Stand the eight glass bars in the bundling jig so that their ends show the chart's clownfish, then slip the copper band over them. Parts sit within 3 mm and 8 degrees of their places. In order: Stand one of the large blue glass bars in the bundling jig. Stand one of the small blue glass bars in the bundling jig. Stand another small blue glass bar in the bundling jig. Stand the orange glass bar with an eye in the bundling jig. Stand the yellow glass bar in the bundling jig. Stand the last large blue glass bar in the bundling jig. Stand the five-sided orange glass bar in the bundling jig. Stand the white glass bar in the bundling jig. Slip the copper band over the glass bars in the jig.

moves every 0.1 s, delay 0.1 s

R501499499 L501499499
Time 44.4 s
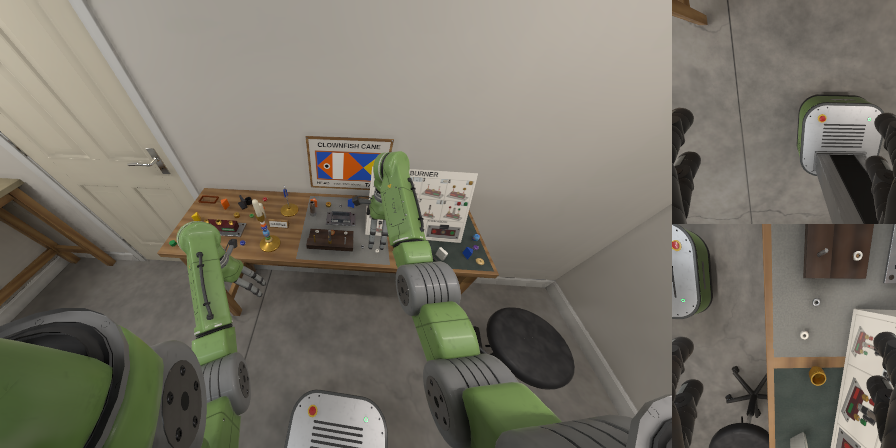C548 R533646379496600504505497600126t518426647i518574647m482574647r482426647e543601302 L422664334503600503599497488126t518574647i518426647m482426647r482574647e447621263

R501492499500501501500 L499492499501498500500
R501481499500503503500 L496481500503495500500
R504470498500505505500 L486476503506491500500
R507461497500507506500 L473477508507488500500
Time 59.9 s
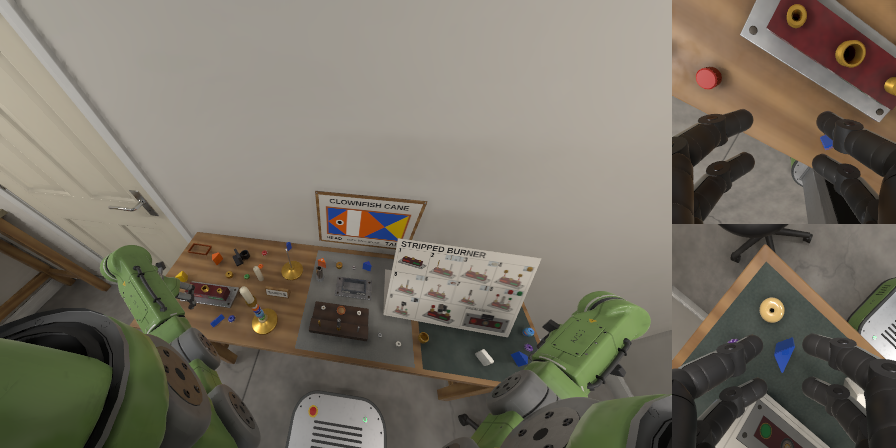C548 R646680288506599491418500443028t518478647i518521646m482521646r482479646e576613254 L371680326500600500593500537046t518531647i518469647m482469647r482531647e427622274

R501528499506502503500
R500522499504502501500
R499517499
R500510499
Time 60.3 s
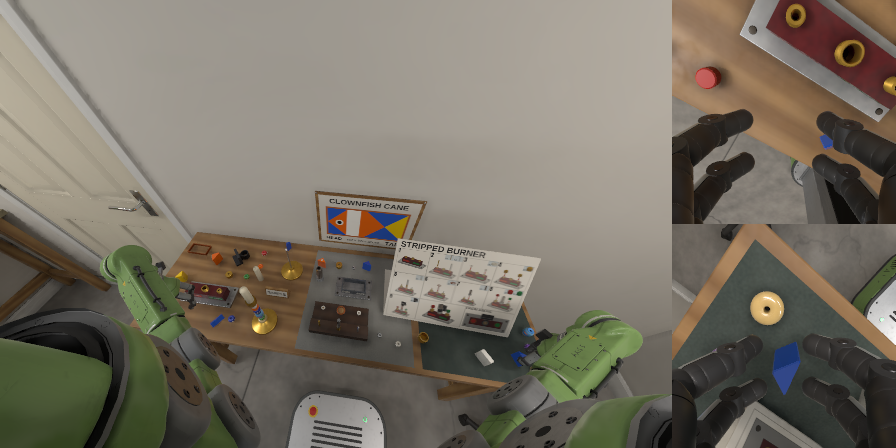C548 R645693288500600499415500447028t518478647i518521646m482521646r482479646e578618254 L371680326500600500593500537046t518531647i518469647m482469647r482531647e427622274

hold
hold
hold
Rm500497501r500503501
Rm500492498r500508498
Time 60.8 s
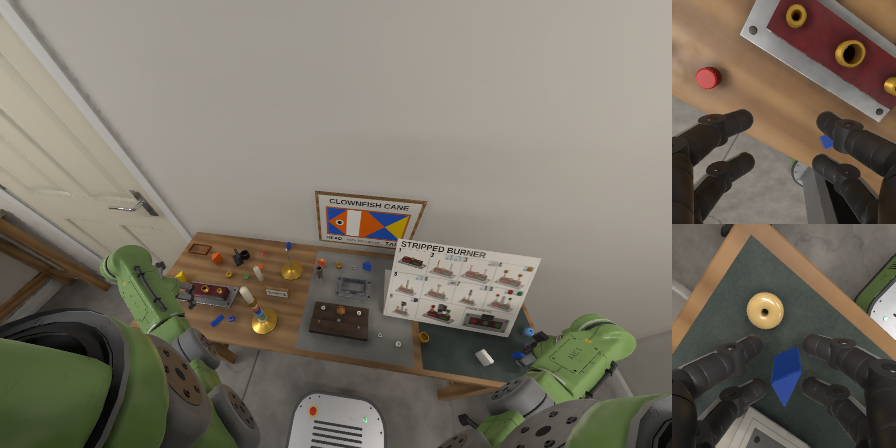C548 R646695288500600500415500447028t518478647i518521646m482521646r482479646e578619253 L371680326500600500593500537046t518531647i518469647m482469647r482531647e427622274

hold
Rm500492497r500508497
Rm500492497r500508497
Rm500492497r500508497
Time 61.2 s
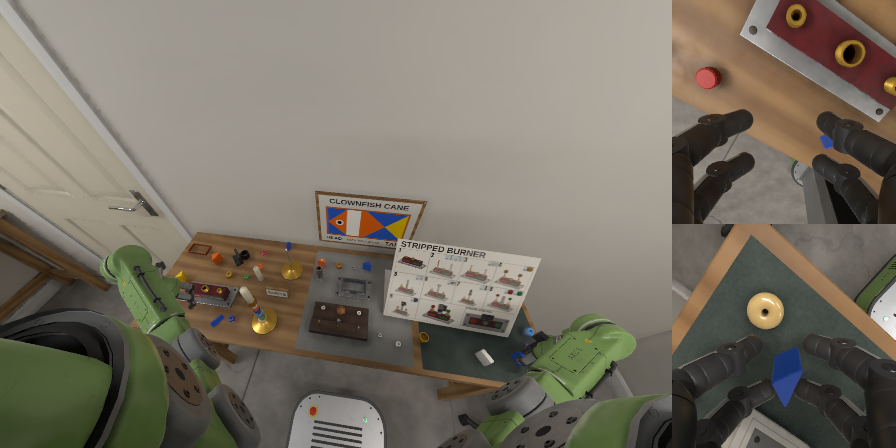C548 R646695288501600500415500447028t518477647i518521646m482514644r482486644e578619253 L371680326500600500593500537046t518531647i518469647m482469647r482531647e427622274

hold
hold
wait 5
R496488501500502500500
R490475502499505500500
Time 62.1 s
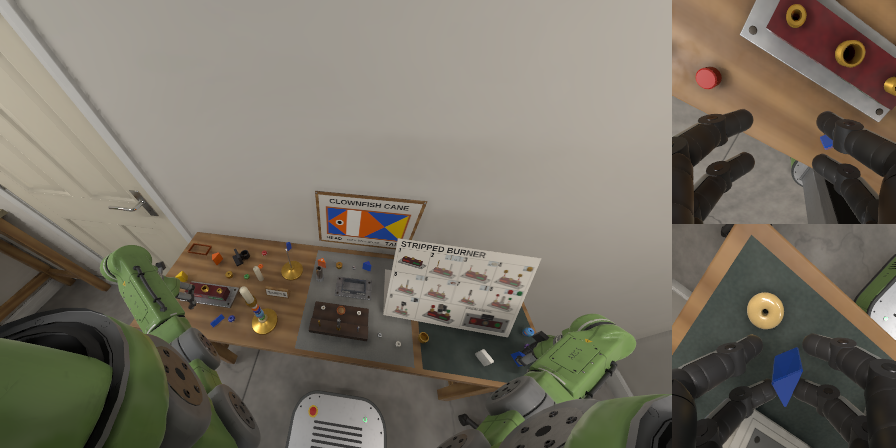C548 R646695288501600500415500447028t518477647i518521646m482513644r482487644e578619253 L371680326500600500593500537046t518531647i518469647m482469647r482531647e427622274

R480466506498510499500
R469463510497516499500
R457467514496521499500
R447475518495523499500
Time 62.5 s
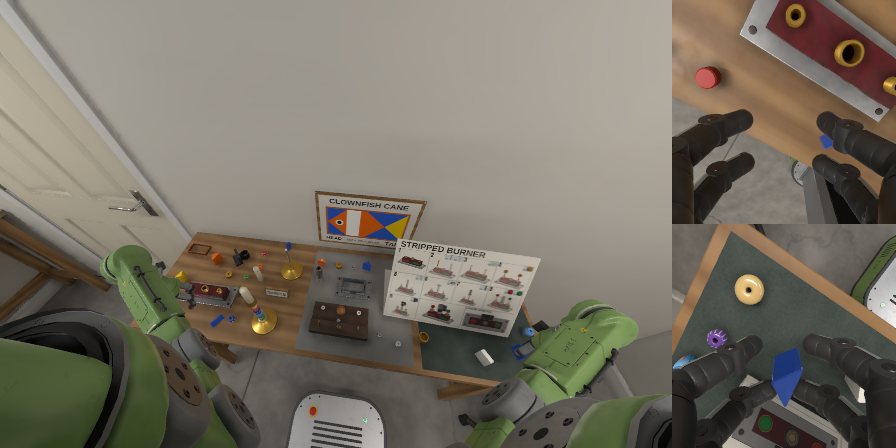C548 R637682291502600497408501460028t518477647i518521646m482513644r482487644e571616252 L371680326500600500593500537046t518531647i518469647m482469647r482531647e427622274

R442486521495524499500 L500500499
R440496523496524500500
R439502523496524501500
R439505522496524501500
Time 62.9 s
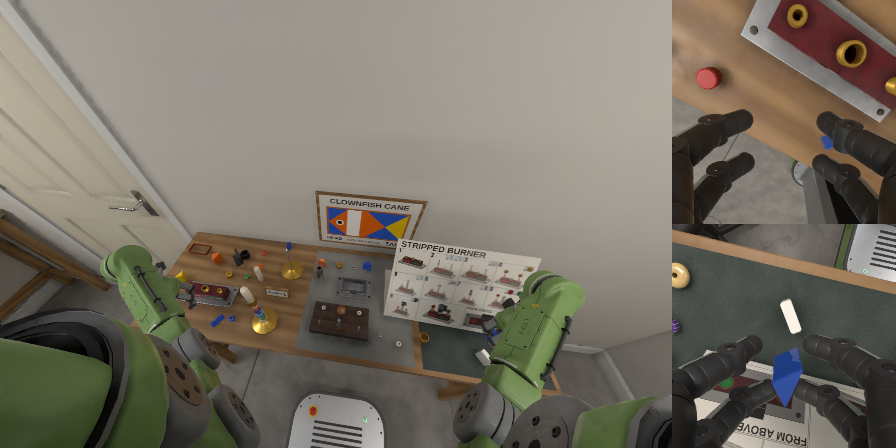C548 R613675300503599490400502495028t518477647i518521646m482513644r482487644e560616250 L371680326500600500593500537046t518531647i518469647m482469647r482531647e427622274

R440504522497523501500
R439502522498523501500
R439498522498523501500
R440494521499523501500
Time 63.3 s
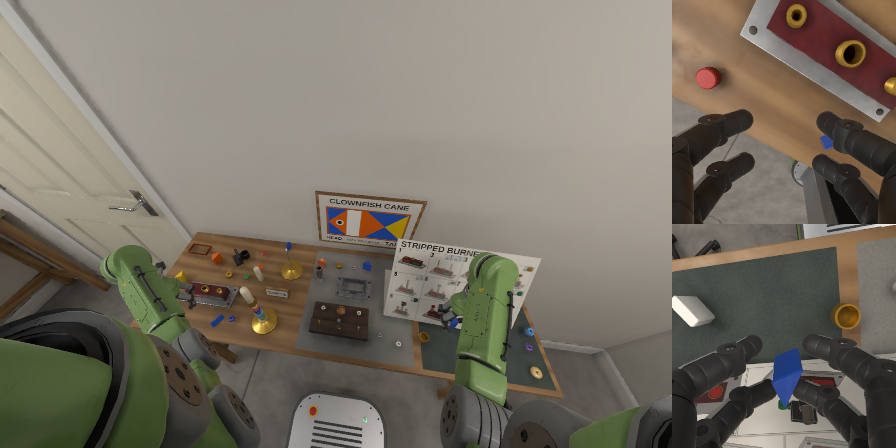C548 R586676310499599484405503530028t518477647i518521646m482513644r482487644e555619250 L371680326500600500593500537046t518531647i518469647m482469647r482531647e427622274

R440489522500522501500
R441486522500522501500e494496513
R442483523501523501500e493493515
R443482525502523501500e492495518
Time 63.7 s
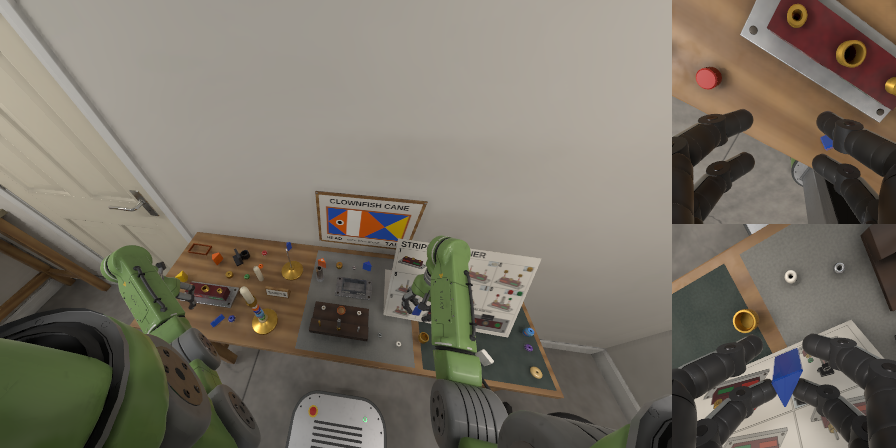C548 R560672320494598484420505559028t518477647i518522646m482513644r482487644e552620255 L371681326500600500593500537046t518531647i518469647m482469647r482531647e427622274

R446484529503522500500
R451487534504522499500
R459492538504521499500
R468495540504519498500
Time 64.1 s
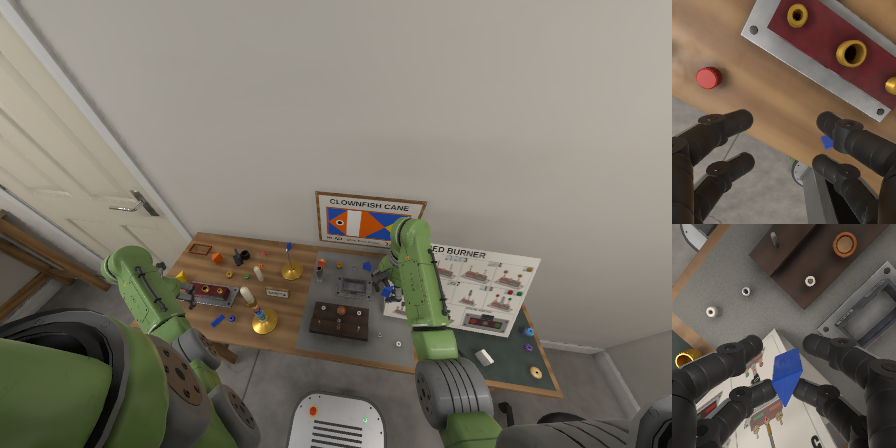C548 R537666333492599490444504583028t518477647i518522646m482513644r482487644e548619265 L371681326500600500593500537046t518531647i518469647m482469647r482531647e427622274

R477498538505516497500
R483500534505513497500
R488501527504510498500
R492500520503508498500
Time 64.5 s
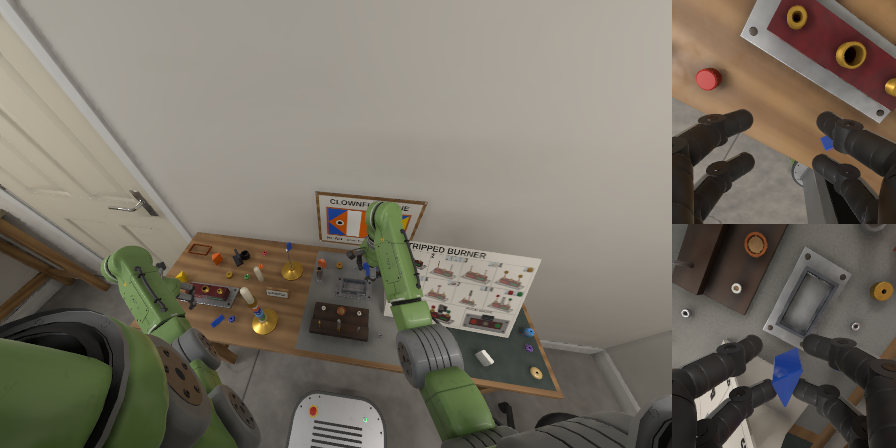C548 R526665350495600496466502594028t518477647i518522646m482513644r482487644e542620278 L371681326500600500593500537046t518531647i518469647m482469647r482531647e428622273

R496500510
hold
R501499499
R501499499501500501500
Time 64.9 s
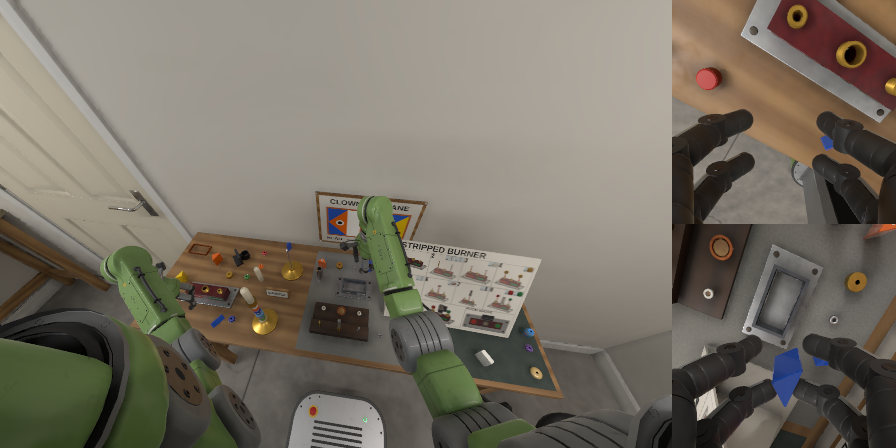C548 R523666356497600498473501596028t518477647i518522646m482513644r482487644e541620283 L371681326500600500593500537046t518531647i518469647m482469647r482531647e428622273

hold
hold
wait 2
R502499498
hold
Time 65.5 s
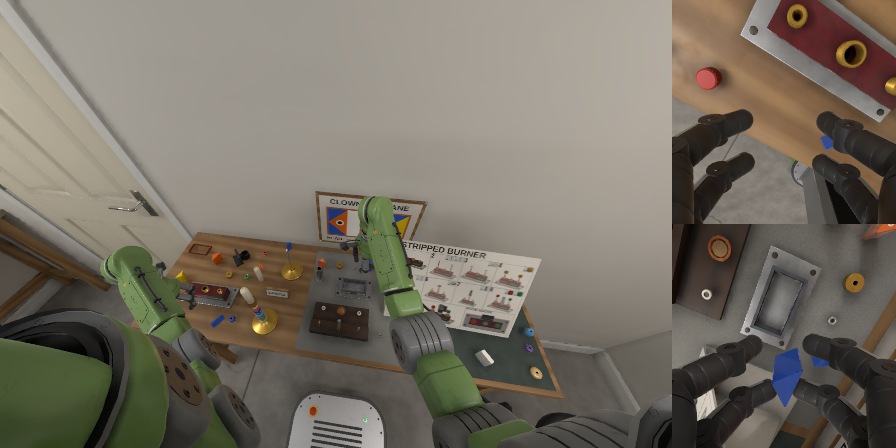C548 R523666356496600499473500596028t518477647i518522646m482513644r482487644e541620283 L371681326500600500593500537046t518531647i518469647m482469647r482531647e428622273

hold
hold
B499503499
B497512496
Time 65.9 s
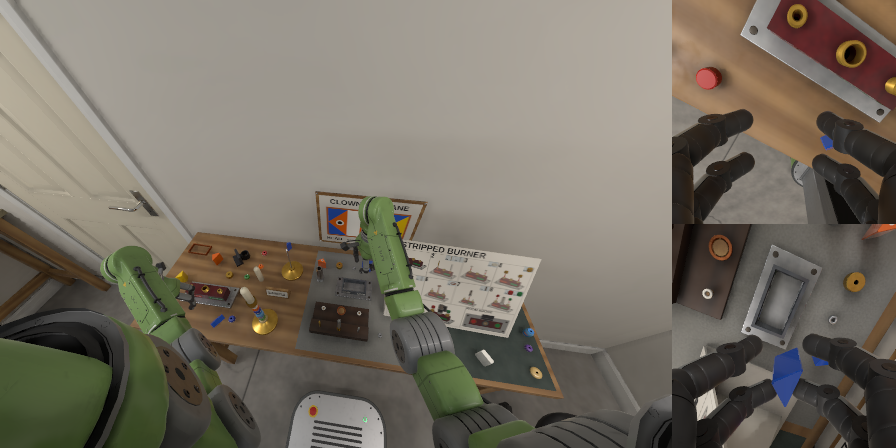C548 R523666356496600499473500596028t518477647i518522646m482513644r482487644e541620283 L371681326500600500593500537046t518531647i518469647m482469647r482531647e427622273

B495520494
B494520494
B496511497
R500499499
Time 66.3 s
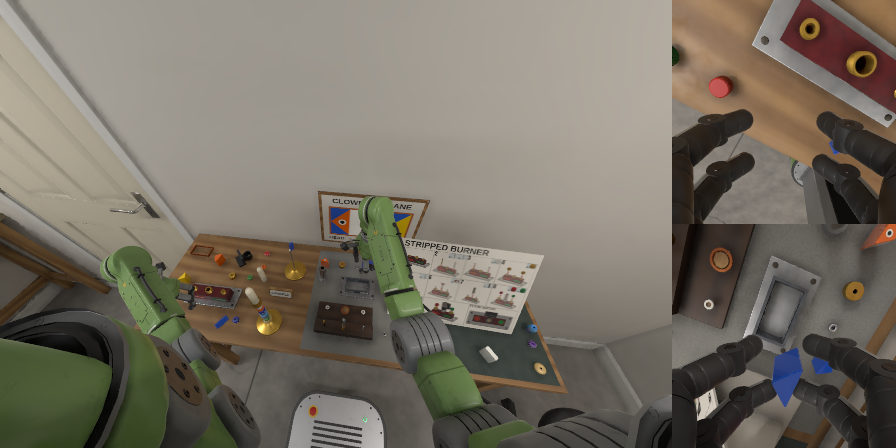C548 R523666356496600499473500596028t518477647i518522646m482513644r482487644e540620282 L370681326500600500593500537046t518531647i518469647m482469647r482531647e427622273

hold
hold
hold
hold
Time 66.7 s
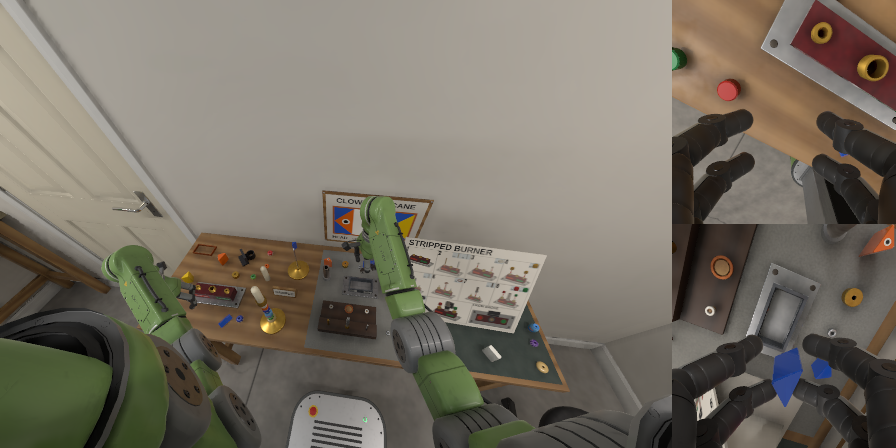C548 R524666356496600499473500596028t518477647i518522646m482513644r482487644e541620283 L372681326500600500593500537046t518531647i518469647m482469647r482531647e428622273

hold
hold
hold
hold
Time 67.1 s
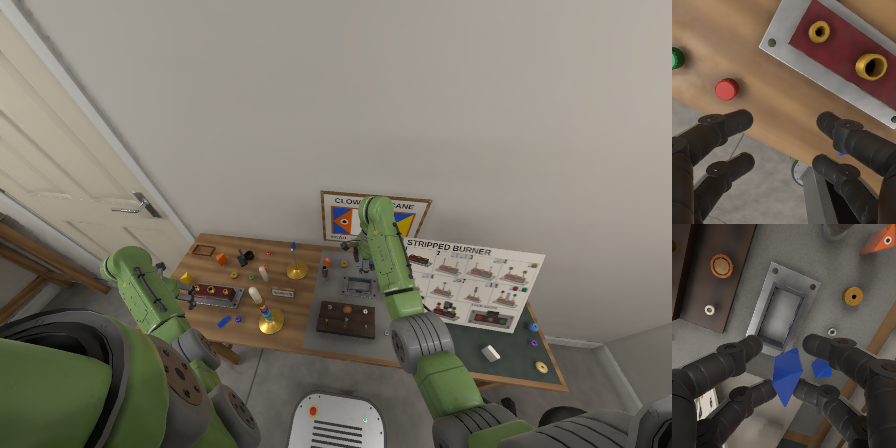C548 R524666356496600499473500596028t518477647i518522646m482513644r482487644e541620283 L371681326500600500593500537046t518531647i518469647m482469647r482531647e428622273

R504512499
R503524500
R501529500
R499528499
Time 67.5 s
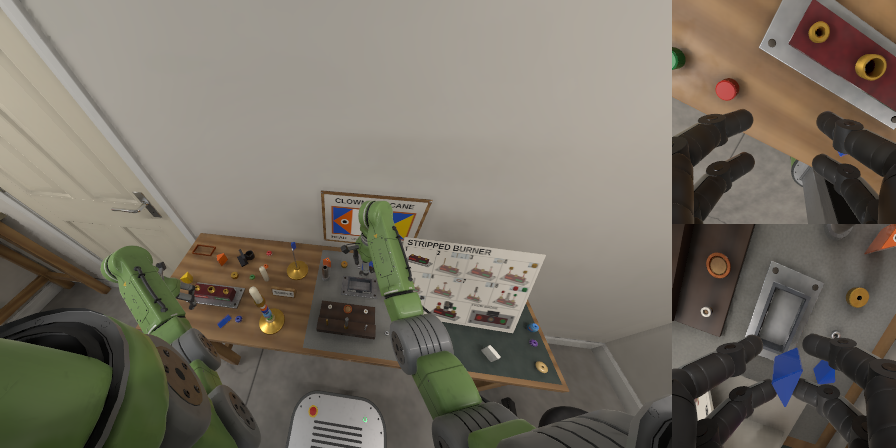C548 R524671356496600498473501596028t518477647i518522646m482513644r482487644e541622283 L371681326500600500593500537046t518531647i518469647m482469647r482531647e427622273

R499524499
R500517499
R502508499
R502502499
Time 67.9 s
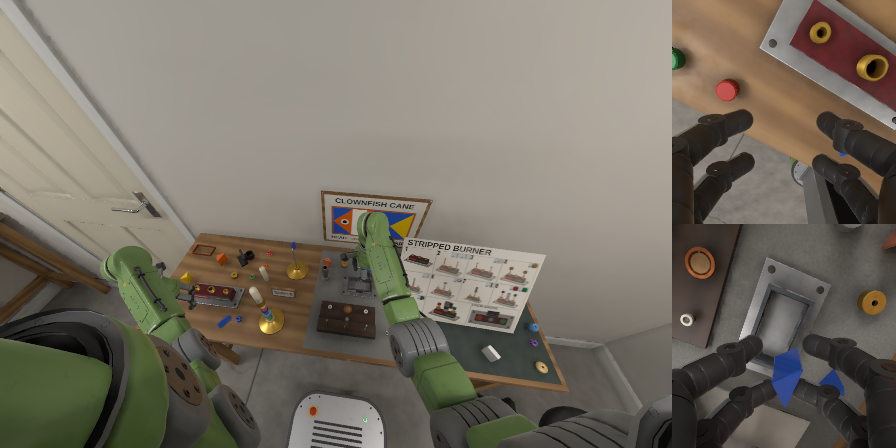C548 R523682356496600498473501596028t518477647i518522646m482513644r482487644e541626282 L371681326500600500593500537046t518531647i518469647m482469647r482531647e428622273

hold
hold
hold
hold
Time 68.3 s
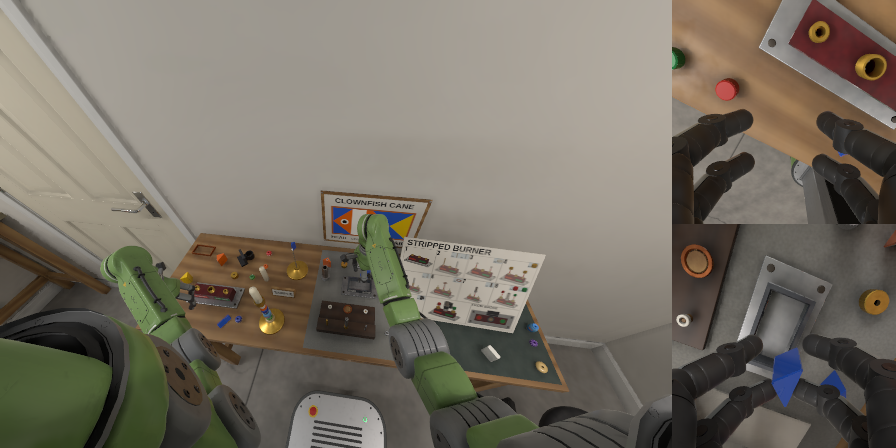C548 R523683356496600499473500596028t518477647i518522646m482513644r482487644e541627282 L371681326500600500593500537046t518531647i518469647m482469647r482531647e427622273

hold
R500499498
hold
hold
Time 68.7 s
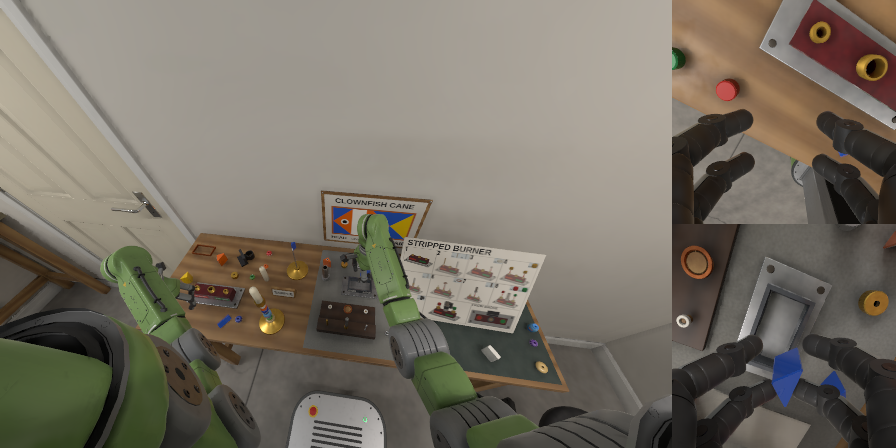C548 R523683356496600499473500596028t518477647i518522646m482513644r482487644e541627281 L371681326500600500593500537046t518531647i518469647m482469647r482531647e428622273

R501499499
hold
R502504498500501501500
R503512496500502501500
R503513495501502501500
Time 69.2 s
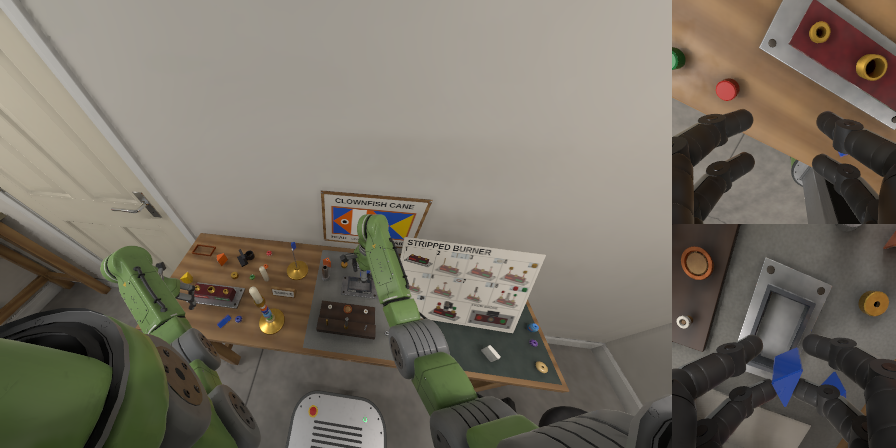C548 R523684356496600499473500596028t518477647i518522646m482513644r482487644e541627281 L371681326500600500593500537046t518531647i518469647m482469647r482531647e428622273

R502508497
R502504498
R501504499
R501507499
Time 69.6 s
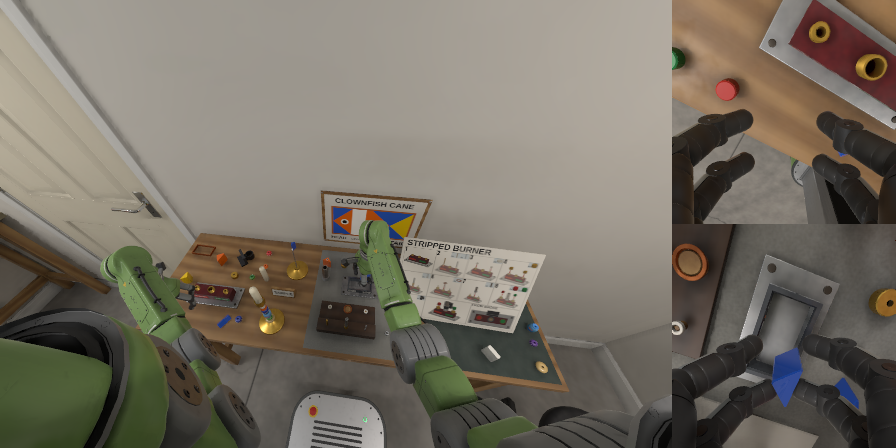C548 R524688355495600499475499597028t518477647i518522646m482513644r482487644e542629280 L371681326500600500593500537046t518531647i518469647m482469647r482531647e427622273

R501508499
R502507499
R502507500
R502507499
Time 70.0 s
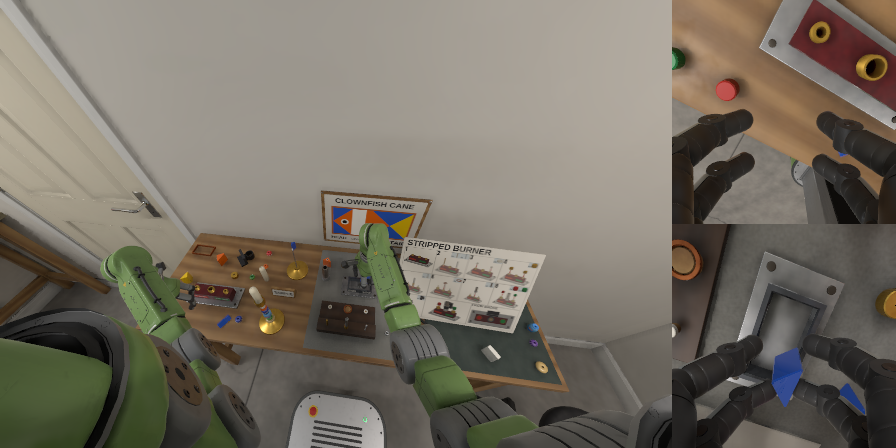C548 R524691355495600499475499597028t518477647i518522646m482513644r482487644e542630280 L371681326500600500593500537046t518531647i518469647m482469647r482531647e428622273

R501505499
R501503499
hold
hold
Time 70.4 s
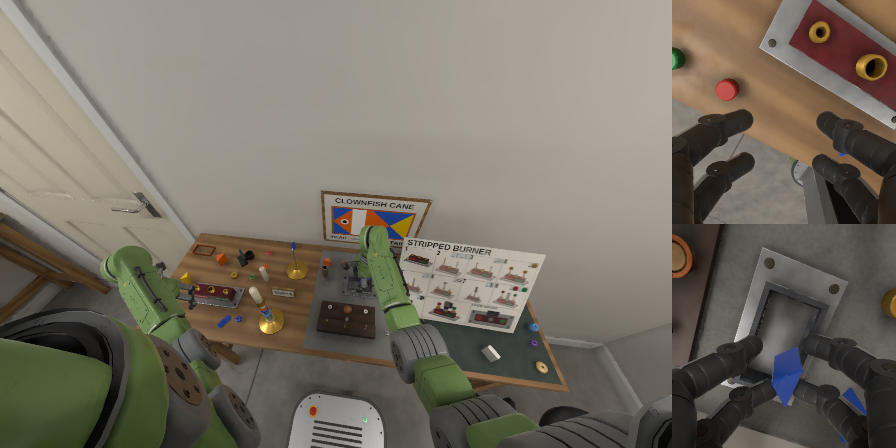C548 R524694356495600499475499597028t518477647i518522646m482513644r482487644e542630280 L371681326500600500593500537046t518531647i518469647m482469647r482531647e427622273

hold
Rm500503499r500497499
hold
Rm500503499r500497499
